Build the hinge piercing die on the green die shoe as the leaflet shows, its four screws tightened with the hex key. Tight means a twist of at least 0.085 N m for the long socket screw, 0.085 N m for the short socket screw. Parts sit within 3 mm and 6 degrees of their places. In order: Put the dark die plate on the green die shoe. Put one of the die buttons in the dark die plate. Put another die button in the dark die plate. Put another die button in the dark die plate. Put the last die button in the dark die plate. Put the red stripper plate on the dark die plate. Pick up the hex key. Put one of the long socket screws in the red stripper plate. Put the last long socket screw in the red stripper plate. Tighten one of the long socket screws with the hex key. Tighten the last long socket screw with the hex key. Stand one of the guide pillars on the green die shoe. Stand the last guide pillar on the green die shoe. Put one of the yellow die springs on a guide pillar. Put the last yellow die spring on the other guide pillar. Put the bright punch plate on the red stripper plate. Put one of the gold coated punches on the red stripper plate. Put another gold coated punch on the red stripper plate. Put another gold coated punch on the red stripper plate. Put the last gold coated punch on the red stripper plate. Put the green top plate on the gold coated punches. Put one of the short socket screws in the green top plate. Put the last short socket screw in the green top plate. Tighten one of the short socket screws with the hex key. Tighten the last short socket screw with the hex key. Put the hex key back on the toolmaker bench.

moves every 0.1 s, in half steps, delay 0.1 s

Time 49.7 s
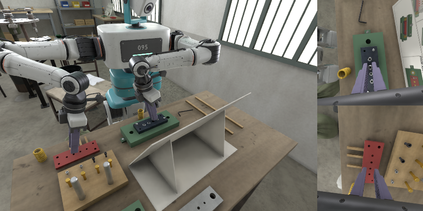C535 R423625353479597485556500417022e366545380 L498619396521597515559500420013e552549418

R500500500500500500540 L500500500
R500500500500500500540
R500500500500500500540
R500500500500500500528
hold
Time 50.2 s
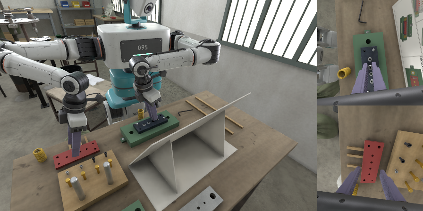C535 R423625353479597485556500417062e366545380 L498619396521597515559500420013e552549418

hold
hold
R500510500 L500502500
R502530500 L500508500
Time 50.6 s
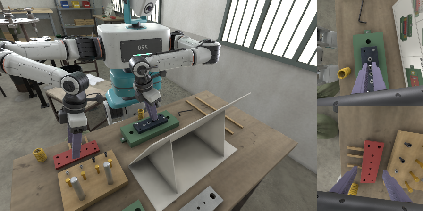C535 R423625353479597485556500417076e366545380 L498619396521597515559500420013e552549418

R502540500e506522491 L500514500
R500540500e505520493 L500520500
R500530500 L500518500
R502514498
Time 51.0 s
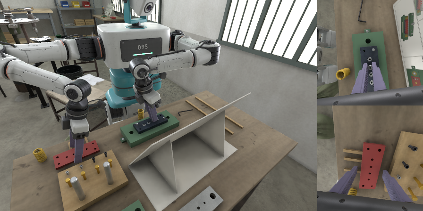C535 R423631353478597486556500417076e367548378 L498621396521597515559500420013e551550418

hold
hold
L500506500500468500500e504502501
L498504502500438500500
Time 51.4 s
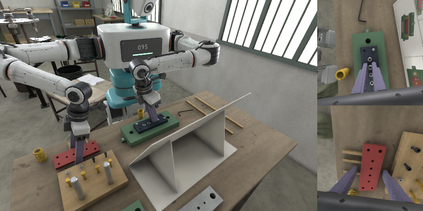C535 R423633353477596486556501417076e368548378 L498622396521597515559500420013e551551418

L498502500500426502500
L498502500500430502500e522502508
L498504500500454500500
L500508500
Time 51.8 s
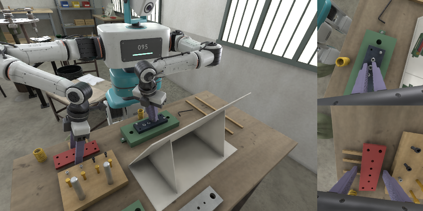C535 R423633353477596486556501417076e368548378 L497622397512597522587500451013e554551419

hold
hold
L500504500500468500500
L498502500500438500500
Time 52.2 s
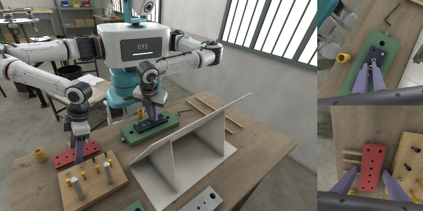C535 R423633353477596486556501417076e368547378 L497622397510597524593500464013e555551419

L498500498500428502500
L498500498500432502500e529496515
L500502498500458500500
L500504498502486500500
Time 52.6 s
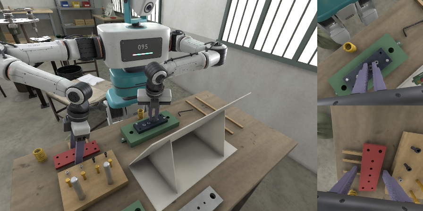C535 R423633353477596486556501417076e368548378 L497622397498597525600500506013e561552422

hold
L500502500500500500500
L500502500
hold
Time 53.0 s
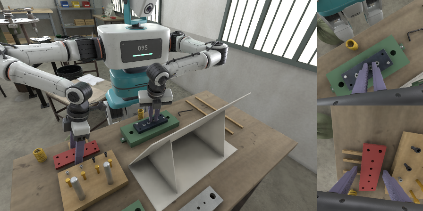C535 R423633353477596486556501417076e368548378 L497623397495597526598500518013e561552422

L500500500500500500510
hold
hold
hold
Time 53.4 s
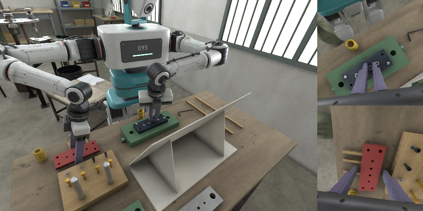C535 R423633353477596486556501417076e368548378 L497623397495597525598500519014e562552422

R502502498 L500498498
R502486498 L504478499
R502466498 L514456501
R500458502 L545446510
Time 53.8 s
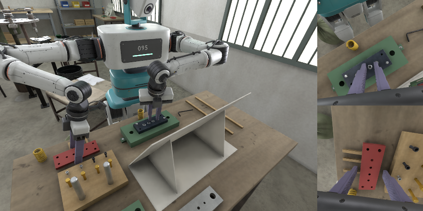C535 R423631352478597486556500417076e367548378 L498620397495597526598500519023e562551423

R500462502 L574446517
R500478500 L597452519
L608462523
L610468524e569484566
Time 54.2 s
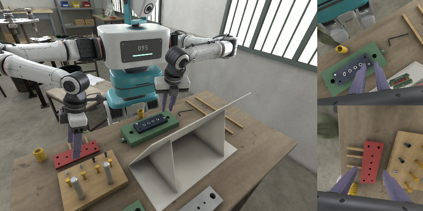C535 R423625353479597485556500417076e366547380 L515608400495597525598500519023e573546431

L610470524
L612470522
L612472522e545480569
L606472521e537470568
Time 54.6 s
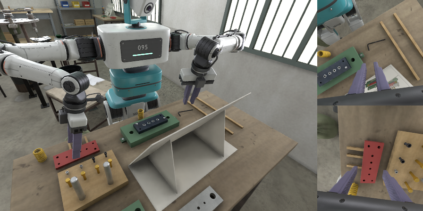C535 R423625353479597485556500417076e366547380 L539602406495597525598501519023e587544446

L595472521e527472560
L574480517e516476544
L550488509e509486529
L525494503e502492512
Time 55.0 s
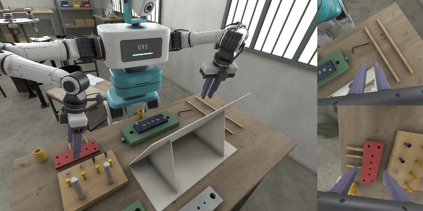C535 R423625353479597485556500417076e366547380 L557597409494597525598501519023e594538459

L506498501e500498502
hold
hold
R502504500515502491500
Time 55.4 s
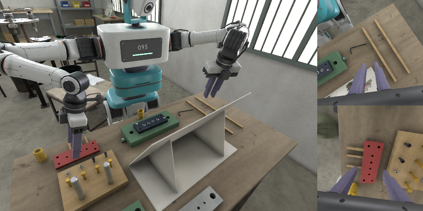C535 R423625353479597485556500417076e366547380 L560596410495597525598500519023e594537461

R504510501528502485500
R505518503533502482500
R505524507533502482500 L500500500
R503532506520502488500
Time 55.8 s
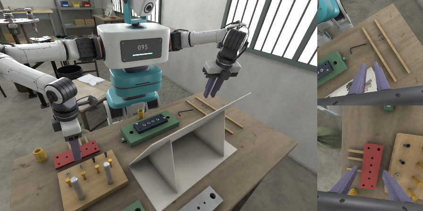C535 R424628353489599506555511417076e364548381 L560596410495597525598500518023e594537461

R502536502505500495500
R500524502
R500508500500500500500
hold
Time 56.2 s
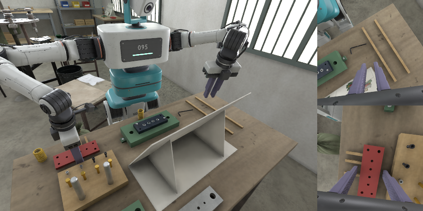C535 R425634354493599511555513418076e364550380 L560596410495597525598500518023e594537461

hold
R500498500500500500460
R500498500500500500460
R500500500500500500460
hold
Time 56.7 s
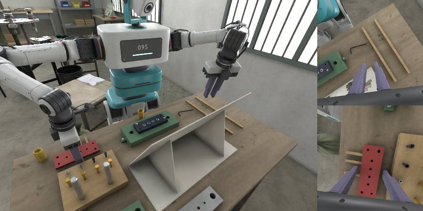C535 R425633354493599512555514418076e365550380 L560596410495597525598500519023e594537461

R500500500500500500460
R500500500500500500490
R500496500500500500490
R502474502498500500490
R511448506498500498500
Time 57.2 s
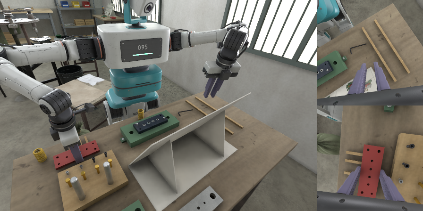C535 R425633354493599512555514418056e365550380 L560596410495597526598500519023e594537461

R536432520498500498500e511474494
R561430533496500499500e523466483
R579444544496500499500e538466473
R586464549497500496500e551468466
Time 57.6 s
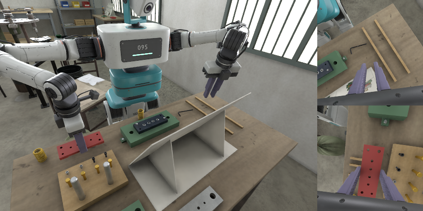C535 R432621358494599509555511417056e367546379 L560596410495597526598500519023e594537461

R591478550497500496500e562470462
R593486552497500496500e570468462
R593490554497500496500e579466465
R591492554497500496500
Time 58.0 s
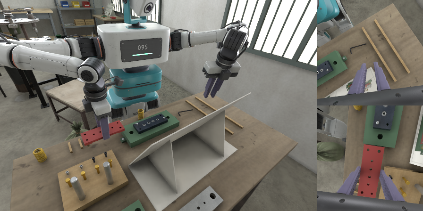C535 R451616369495600507555508417056e380539371 L560596410495597526598500518023e594537461

R593492552495498497500
R593492552497498496500
R593492552497500494500e599476486
R593492552e602476493
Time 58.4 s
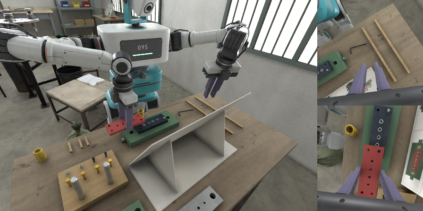C535 R469615379497600504556505417056e401533365 L560596410495597526598500518023e594537461

R591494550497500496500e602482499
R584500545495500497500e594490505
R559514532e568500504
R532522517499500496500e537508501
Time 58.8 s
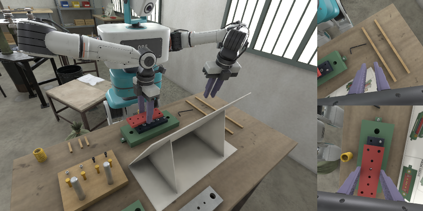C535 R490615392499600501556501417056e423529365 L560596410495597526598500518023e594537461

R511516504
hold
hold
hold
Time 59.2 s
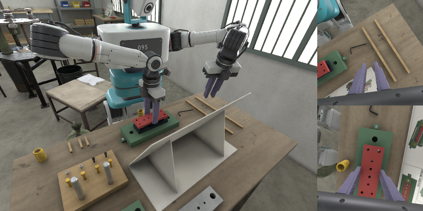C535 R495619394500600501556500417056e428531364 L560596410495597526598500518023e594537461

R500500500
R500506498
R500514498
R500518500
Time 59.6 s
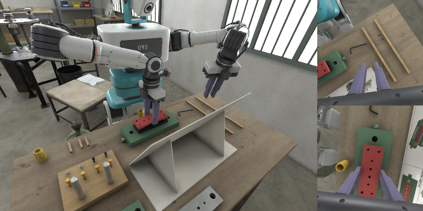C535 R495621394501600501556500417056e428531364 L560596410495597526598500519023e594537461

R500510500
hold
hold
R500504500500500500520
hold
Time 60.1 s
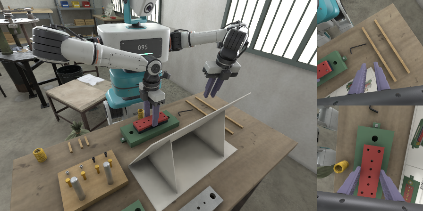C535 R495623394501600501556500417056e429533364 L560596410495597525598500519023e594537461

hold
hold
hold
hold
R500488500500496500500
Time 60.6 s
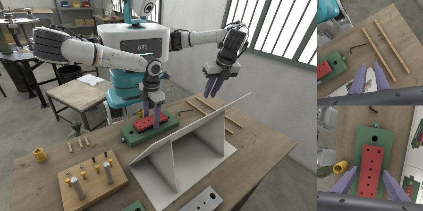C535 R495623394501600501556500417076e429533364 L560596410495597526598500519023e594537461

R500468500500492500500
R509452506499472496500
R524446518500440490500
R540456531499416486500e506498501
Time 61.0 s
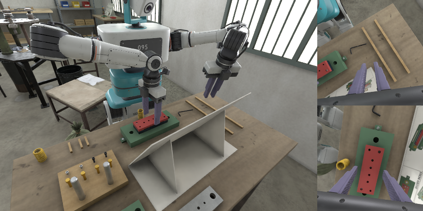C535 R496617394502600501564499423076e428531364 L560596410495597526598500519023e594537461

R557476544499404482500e527508501
R569494552494398481500e543520500
R573506554490396479500e551524503
R573516554488398478500e552528505
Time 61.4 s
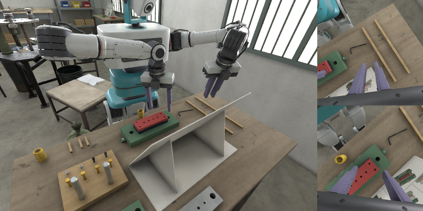C535 R507611403513599504598488482076e433532365 L560596410495597526598500519023e594537461

R569520552485400476500e550534505
R569522552483400475500e548532507
R569522552479400473500
R569522552475402474500
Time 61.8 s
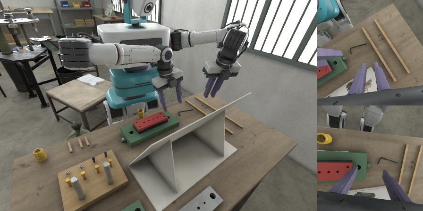C535 R521614414524597508584475548076e445539366 L560596410495597525598500519023e594537461

R569522552473404473500
R566524551470406471500
R561526546468410471500
R547528536471426475500
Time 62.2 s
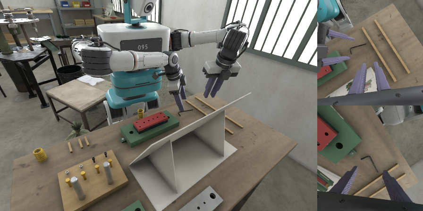C535 R536620425536593512523479595076e456545370 L560596410495597526598500519023e594537461

R531528523478446482500
R514520510486468488500
R505510503
hold
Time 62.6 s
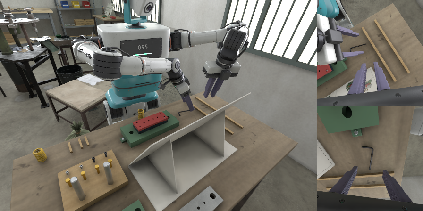C535 R545626432544589515470499595076e461548373 L560596410495597526598500518023e594537461

R500500498500500500500
hold
hold
R500516500500500500460
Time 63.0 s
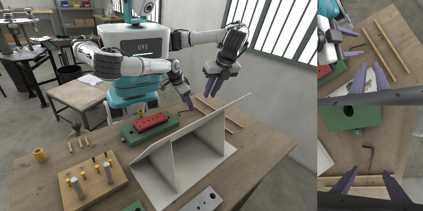C535 R545626433545588515469500595076e461549373 L560596410495597525598500519023e594537461

R500532498500500500460
R498536498500500500460
R498530500500500500461
R500518500
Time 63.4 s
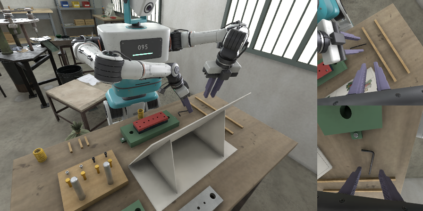C535 R545631432545588515469500595042e462552373 L560596410495597526598500519023e594537461

hold
R500500500
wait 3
R500500500500500500476 L500500500500500500503
hold
hold
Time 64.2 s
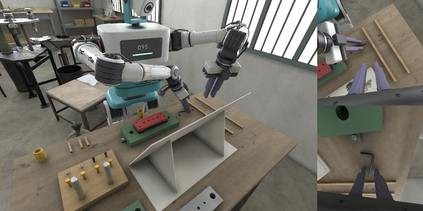C535 R545634432544588515469500595024e462553373 L560596410495597525598500519023e594537461

hold
hold
hold
R498486498504508501500
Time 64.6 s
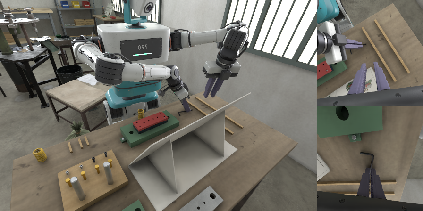C535 R545634432544588515469500595004e462553373 L560596410495597525598500519023e594537461

R495460497509518504500e491476496
R484436479520538510500e475466488
R462424450534564520500
R443430425541582525500
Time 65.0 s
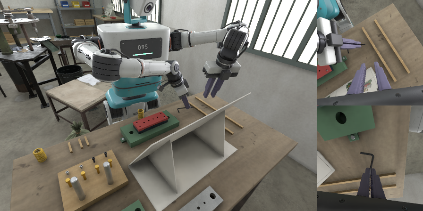C535 R544628431544589515479494598004e459549372 L560596410495597525598500519026e594537461

R433444411542588527500
R427460402542590529500 L489498494496496501500
R422470399540592529500 L468496480487488505500
R422474397538592530500e405482483 L440492462475476509500
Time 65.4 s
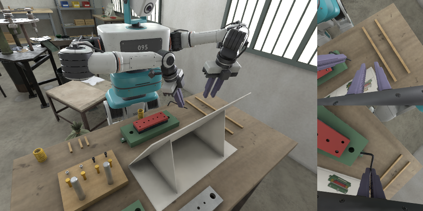C535 R529613412536592517549465580004e440545363 L559596409495597524598501520026e594537461

R422476397534592530500e411482490 L415490449466466514500
R422478397533594533500e422486496 L400486441461460521500
R422478397531594533500e427484501 L390484435460458528500
R424476398528592531500e440482505 L388482433461458532500
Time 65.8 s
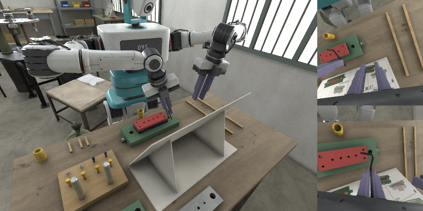C535 R512607389528594520593468517004e420542361 L542594399482598499590517540026e595537462

R426478400526588532500e450484507 L388480433462458536500
R438482416522576529500 L392478435463460540500
R454486439512556522500 L399478439467464541500e498508490
R473492464506534513500 L414480451474472535500
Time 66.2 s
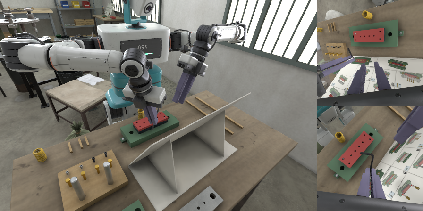C535 R497603368521595524587493451004e408539362 L518590384465586463566550556026e595538462

R489496486 L437484465480480526500
L461492479487488519500
R500500500498500500500 L484496491
hold
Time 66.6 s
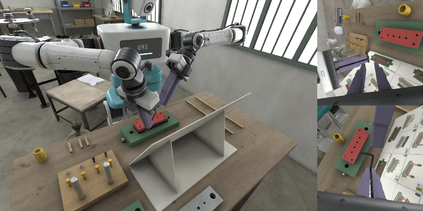C535 R493601363519595524578500438004e407538362 L504587377457573446546569556026e593539458

hold
hold
L489520486
L478536471
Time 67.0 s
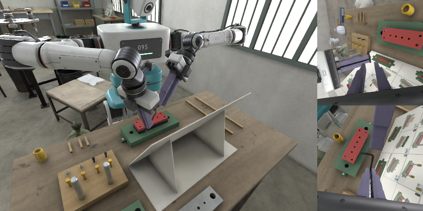C535 R493601363519596523578500438004e407537362 L503586376456571444544571556026e594539458

L473540466
L477534474
L487520486
L497506494
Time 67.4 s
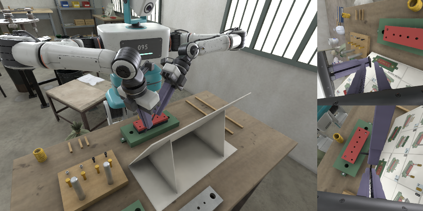C535 R493601363519596523578500438004e407537362 L499593370456571445544571556026e590543450

hold
hold
L500500500500502500474
hold
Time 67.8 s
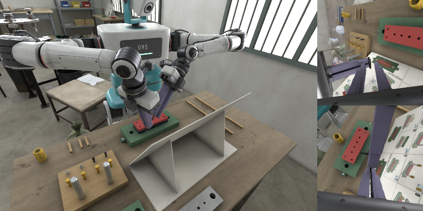C535 R493601363519596523578500438004e407537362 L498595369456571445544571555026e589543449

L500500500500500500500
hold
hold
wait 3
R502500500500500500521
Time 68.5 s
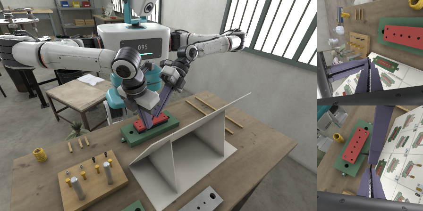C535 R493601363518596523578500438004e407537362 L498595369456571445544570555004e589543449

hold
hold
hold
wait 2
R498492498
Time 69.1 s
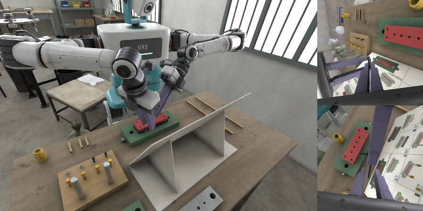C535 R493601363519596523578500438025e407537362 L498595369456571445544571555004e589543449

R493474493
R479472488498496500500 L514498508e506496513
R464490482493492503500 L534498520e521496537
R445518480489490506500 L557498534e536502564
